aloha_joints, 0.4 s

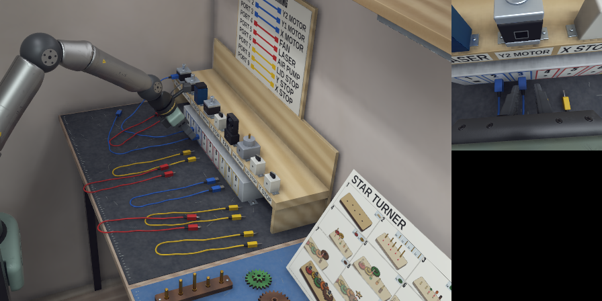R joints 60 38 -9 89 -17 21 34, 283 -656 56, 5 -58 -81, -100 -8 0, 26. Torso joints 435. Camera -1267 -195 1025, 79 -30 -54, -33 -94 4
[1.048, 0.663, -0.156, 1.548, -0.296, 0.358, 0.596, 0.23, 0.435]

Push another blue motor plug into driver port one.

[1.201, 0.576, -0.083, 1.666, -0.272, 0.308, 0.459, 0.23, 0.435]
